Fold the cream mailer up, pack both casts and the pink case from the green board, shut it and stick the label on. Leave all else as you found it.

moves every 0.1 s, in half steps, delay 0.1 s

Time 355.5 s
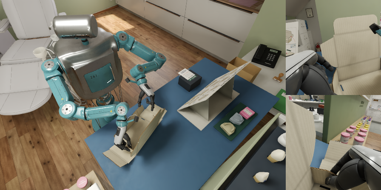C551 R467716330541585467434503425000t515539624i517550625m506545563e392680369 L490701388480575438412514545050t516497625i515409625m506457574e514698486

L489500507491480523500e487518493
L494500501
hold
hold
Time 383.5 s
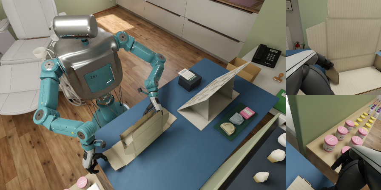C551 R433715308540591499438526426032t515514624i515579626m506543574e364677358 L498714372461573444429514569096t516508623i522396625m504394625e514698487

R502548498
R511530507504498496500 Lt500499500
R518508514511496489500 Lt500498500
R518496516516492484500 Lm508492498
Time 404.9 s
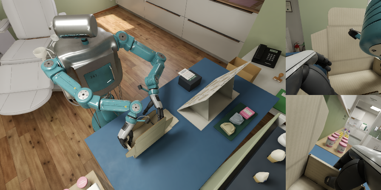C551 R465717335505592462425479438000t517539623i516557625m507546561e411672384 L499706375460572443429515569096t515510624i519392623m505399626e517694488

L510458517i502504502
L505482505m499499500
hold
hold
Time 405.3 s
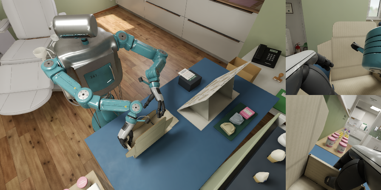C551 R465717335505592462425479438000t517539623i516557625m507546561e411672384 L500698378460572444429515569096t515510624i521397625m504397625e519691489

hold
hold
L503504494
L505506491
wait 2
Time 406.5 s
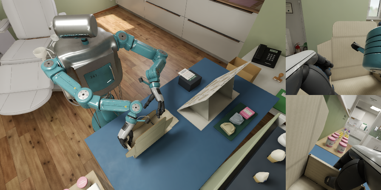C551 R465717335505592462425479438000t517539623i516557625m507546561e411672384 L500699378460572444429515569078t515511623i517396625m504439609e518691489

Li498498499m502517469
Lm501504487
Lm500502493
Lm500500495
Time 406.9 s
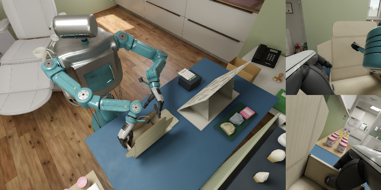C551 R465717335505592462425479438000t517539623i516557625m507546561e411672384 L500699378460572444429515569070t515512623i515396624m506457578e518691489

hold
hold
R498532500t501521491i504476489 Lt500489502i500507501
R498524502t502524489i505474487 Lt500485501i500512501
R498516502 L502502496t500484497i500512500
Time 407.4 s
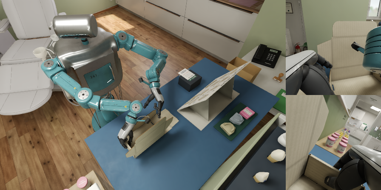C551 R465717335505592462425479438000t517539623i517557625m507546561e411672383 L500699377460572444429515569063t515507624i515401626m506456574e518691489

R498510502i504473486 L498500498t500488493
R491508491500494500500 L486500502506494497500t500495495i500506492
R484510480500488500500 L472502505509488493500t500498496
R480510468500484500500 L465502508511486491500t500497501i500505497
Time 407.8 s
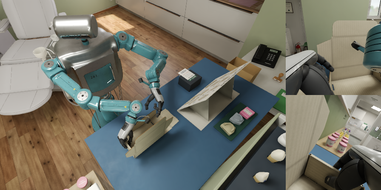C551 R464716334506593463427479435000t517539623i516557625m507545562e407673380 L499699378462574444427514567042t515492619i516414622m506456574e518692487

R480510468502482500500 L465502508511486491500t500500499i500500498
R482510468502482502500 L469502508511484491500t499500500e492496465
R480510468500484502500 L466502506511484491500t498501498
R480510466500484500500 L466502506511486493500t500500499
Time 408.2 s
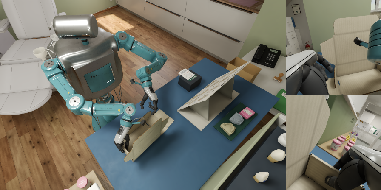C551 R460717328510593464435479427000t517539623i516557625m507545562e399673372 L492699380474580446421514560041t515492618i516415618m506456574e516692480

R480510466500482500500 L466502506513486492500t501500499
R482510466500482500500 L466502506513484490500
R482510470500484500500 L466502506511486491500
R488510481502490500500 L480502504
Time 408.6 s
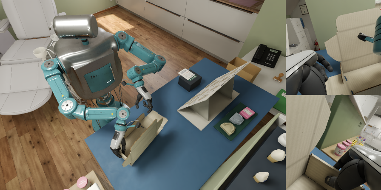C551 R457716322515593465444479420000t517539623i516557625m507545562e391673367 L485699382485586451416515552041t515491617i516415618m506456574e512691470

L494502501502496498500
R500510498 L500502500502498500500
hold
L502502498
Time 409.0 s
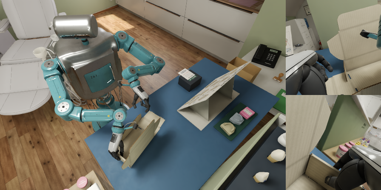C551 R456717320516593466446480418000t517539623i516557625m507545562e390673366 L483699382487587452415515550041t515491617i516415618m506456574e511691469

R500502498
hold
hold
hold
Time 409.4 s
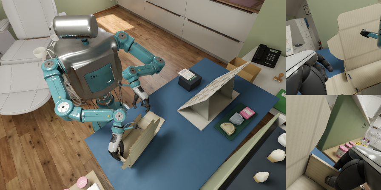C551 R456716320516593467446480418000t517539623i516557625m507545563e389673366 L484699382487587453415515550041t515491617i516415618m506456574e511691469

hold
Rt501516493i504482492
R500508500t500504499i501496499
R500510500t500499500i499500500
Rt499499500i498501500
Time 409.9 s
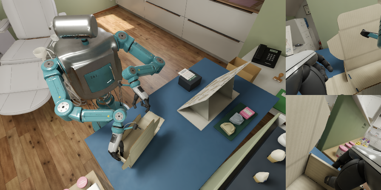C551 R456717320516593466446480418000t517538623i517559626m507545563e390673366 L483699382487587452415515550041t515491617i516415618m506456574e511691469

Rt499498500i499501500
Rt499498500i499502499
R500510500t499492500i498507499m500499503
Rt498484501i498512500m500499505
Rt498487501m499498511
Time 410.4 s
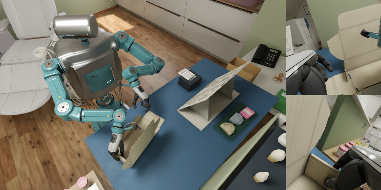C551 R456717320516593466447480418006t516533623i515563625m507545562e390673366 L484699382487587452415515550041t515491617i516415618m506456574e511691469

Rt499492501m499499509
Ri501502500m499500509
Rm500500509
Rm500501510
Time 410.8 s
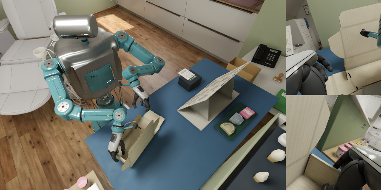C551 R456716320516593466447479418021t515522624i515572625m506543568e390673366 L483699382487587452415515550041t515491617i516415618m506456574e511691469

Rm500501511
Rm499502511
Rm499502510
hold
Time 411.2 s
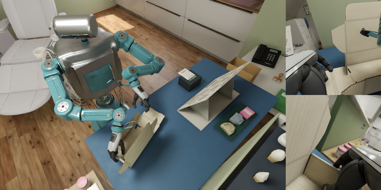C551 R455715320516593466446479418021t515522624i516572625m506544577e389673366 L483699382487587452415515550041t515491617i516415618m506456574e511691469

R502516502m500502506
R501508506506498497500i499499500
R499490506521500487500m500500503
R492472503534500480500m500499501
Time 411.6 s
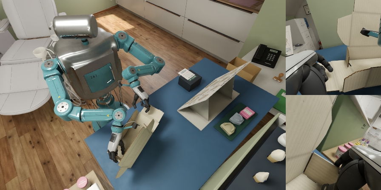C551 R456715321517593469447482417024t515522624i515575626m506546582e388672365 L484700382487587453415515550041t515491617i516415618m506456574e511691469

R490458503539500475500i500496500
R497456512539498475500i500498500m501499496
R514462535539494475500m500499496
R528474553533490476500m500499496
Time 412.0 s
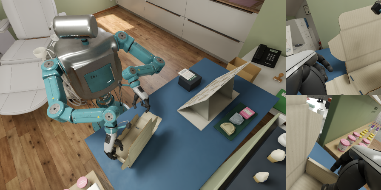C551 R455707324533594495447514417022t515522624i515572626m506545581e382670362 L483699382487587452415515550041t515491617i516415618m506456574e511691469

R540496564524492483500i500500499e508502503
R544520561513496492500i500501500m500499498
R539544544506498497500i500501500m500499498
R527564523m500499498
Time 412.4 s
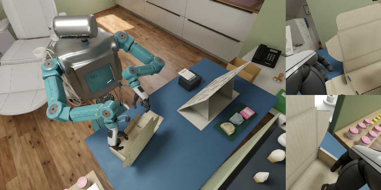C551 R464708337542590511453532418021t515522624i515572625m506544578e385672364 L484700382487587453415515550041t515491617i516415618m506456574e511691469

R519576508m500500498
R514570502m500500498
R508542501
R502514500m500500499
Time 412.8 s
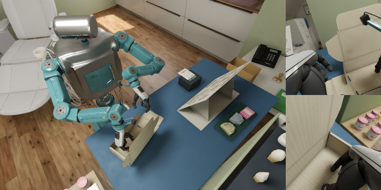C551 R468721339542590511453532418020t515522624i515571625m506543575e388678366 L484700382487587453415515550041t515491617i516415618m506456574e511691469

hold
hold
R500510502i499503501
R500514502i499504501
R500520502
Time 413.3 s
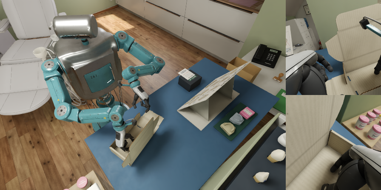C551 R468722339543590510453532417020t515522624i515569625m506543575e387678366 L483699382487587452415515550041t515491617i516415618m506456574e511691469

R500524502i499505501
R500526504i499506501
Ri499508501
R503526506
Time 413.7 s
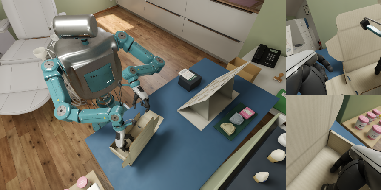C551 R467722338543590509453531417018t515522624i516567624m506543575e387679366 L483699382487587452415515550041t515491617i516415618m506456574e511691469

R503528506i498510502
Ri498511502
Ri498512502
Ri498513502
Ri498514503
Ri497515503
Ri497516502 L498512502t500499498i500501498
Ri497517502 L494542515500502500500t500497500i500503500m500500499
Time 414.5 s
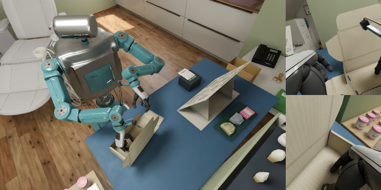C551 R467722338543590509453531417019t515522624i515568625m506543575e387679366 L483699382487587452415515550041t515491617i516415618m506456574e511692469

L491570523t500499498i500501498m500501500
Ri498518501 L493580511500502500500t500497500i500503500m500500499
Ri498518501 L503574488t500501500i500499500m500500501e492526521
R500532502i498518501 L524552465t500501499i499499499e496508504
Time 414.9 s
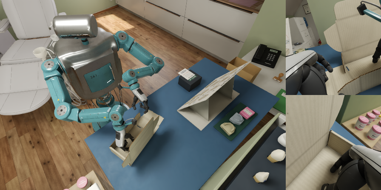C551 R468722339543590509453531417019t515522624i515569625m506543575e387678366 L481713386487587452416515551037t515489616i516418617m506456574e510699476

R500532502i498518501 L540530451e499496492
Ri498519501 L541516441
L533508436t500500499i500500499
Ri498520501 L514506432
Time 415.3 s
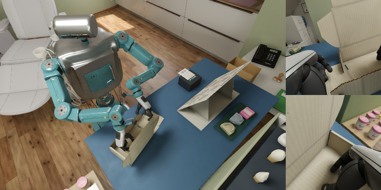C551 R468722339543590509453530417020t515522624i515570625m506543575e387679366 L488719376487587453416515551039t515490614i515416616m506456575e509698472

L494506430
Ri497520501 L476508432
Ri497521501 L476500448
R500530502 L503478494e505484493
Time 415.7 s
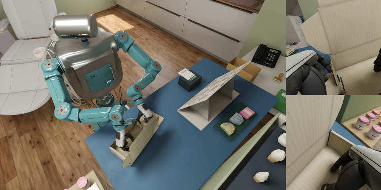C551 R468722339543590509453530417020t515522624i515570625m506543575e388678366 L486720362487587453416515551038t514490614i515417615m506456575e503697462

Ri498522500 L528454533t503500500e536476528
L538436550500502498500e545472539
L533438544501510494500e543470539
R498532498 L528460535502526484500t499500500
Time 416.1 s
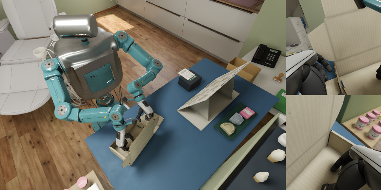C551 R468721339543590509454531417021t515522624i515572625m506543575e388678367 L491709369487587452417517553038t516490614i515417615m506456575e511692468

Ri498521501 L528484529503540473500t499500500
L525500527502548466500
L525504525502552464500
L525508523502554464500
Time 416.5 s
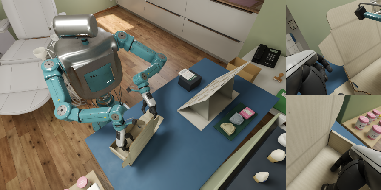C551 R468721339543590509454531417021t515522624i515572625m506543575e388678367 L496705376492590456440531574038t515489614i515417615m506456575e518687481

L525510523502554464500
Ri497522501 L525510525502554464500e527460557
L523512523502554464500e524452552
L521516522502556466500e517454542
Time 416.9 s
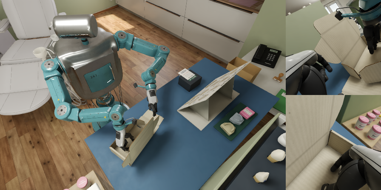C551 R468721339543590509454531417020t515522624i515571626m506543575e388678366 L501707382501591459483541590038t515489614i515417615m506456575e524679492

R498532498 L516522516503556471500
L511528509502552482500
Ri498522499 L506532503501546488500
L504536500501542490500
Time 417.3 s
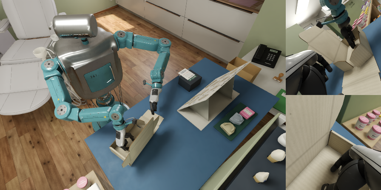C551 R468721339543590509454531417021t515522624i515572626m506543574e388678367 L504711386502591459526539588038t515489614i515417615m506456575e526672496

R498532498 L502544498503542492500
L498548496501540494500
L496546496500528498500
L498540496
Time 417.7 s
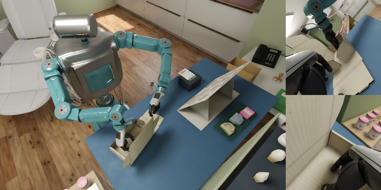C551 R468721339543590509454531417021t515522624i515572625m506543575e388678367 L503720386495591460551537578038t515489614i515417615m506456575e524677493

L500526496
hold
hold
L497504490
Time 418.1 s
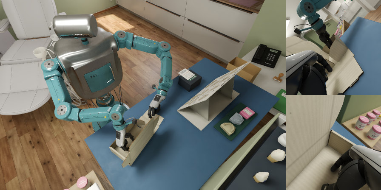C551 R468721339543590509454531417021t515522624i515572625m506543575e388678367 L503723386494591460553537576037t515489614i515417615m506456575e524678492

L494504485t501501501
Ri498521500 L492504483
L492502485t501501501
L492504487
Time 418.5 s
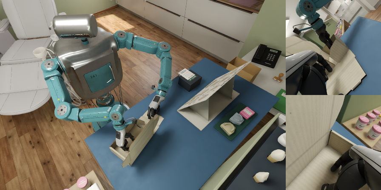C551 R468721339543590509454531417021t515522624i515573625m506543575e388678367 L502723384495591460553537576040t515491614i515417615m506456575e524678490

hold
L495502491
L495494491t500497500
L495484491t500496500
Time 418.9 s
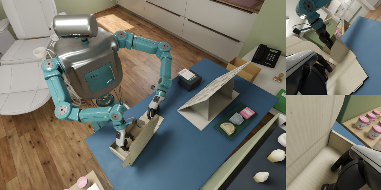C551 R468721339543590509454531417021t515522624i515573625m506543575e388678367 L502722384495592460553536577042t515493615i515417615m506456575e524677490

Ri498520501 L493474489t500495499
L490470485t500494499e503482490
L488472481t500494498e503480488
Ri498518500 Lt500494498
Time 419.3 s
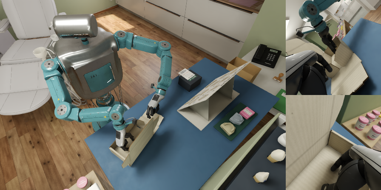C551 R468721339543590509454530417022t515522624i515575626m506543575e388678367 L500716382495591460553537576039t515490615i515417615m506456575e524674489

L497496490t500497499
R498532500i498517500 Lt500501500
R498530500 Lt500502500
Lt500502500
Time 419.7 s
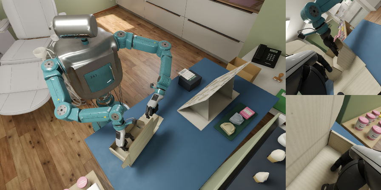C551 R468721339543590509454530417022t515522624i515574626m506543575e388678367 L500715381494591460553537576037t515489614i515417615m506456575e524674488

Ri497516500
L502502498
L502502500
Ri497515500
hold
Ri498514499
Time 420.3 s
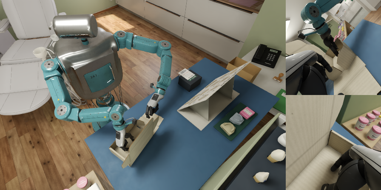C551 R468721339543590509454530417022t515522624i515574626m506543575e388678367 L500715382494591460553537576038t515489614i515417615m506456575e524673488

hold
L507510507
L519524524
R498528502i497513501 L523536527
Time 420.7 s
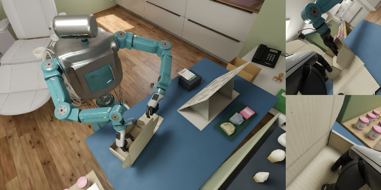C551 R468721339543590509454531417022t515522624i515574624m506543575e388678367 L501717384494591460553537576038t515489614i515417615m506456575e524675491

R498530502 L516542514
L504534502
Ri498512502 L502518498
L502506498
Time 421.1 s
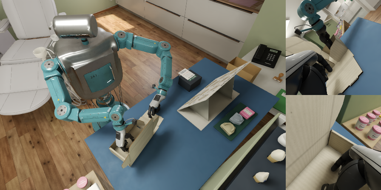C551 R468721338543590509454530417021t515522624i515573624m506543575e388678367 L503723386494591460553537576038t515489614i515417615m506456575e524678493

hold
L502504496
Lt500501501
hold
L499504492
L494504487
Ri497512502 L489506479
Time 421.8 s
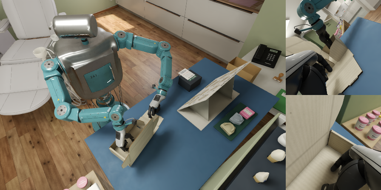C551 R468721339543590509454530417021t515522624i515573625m506543575e388678367 L503723386494591460553537576038t515490614i515417615m506456575e524678492

L487506477
L490506481t500501500
Ri497513500
L495504489t500498500
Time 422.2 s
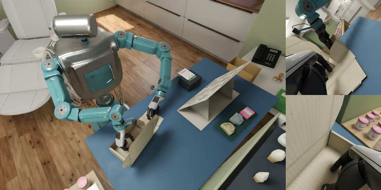C551 R468721339543590509454530417021t515522624i515573627m506543575e388678367 L501723383495592460553536577041t515493614i515417615m506456575e523678489

Ri498511500 L495500491t500497500
Ri498511500 L495490491t500496500
L493480489e503484494
L492470485t500494499e503480492
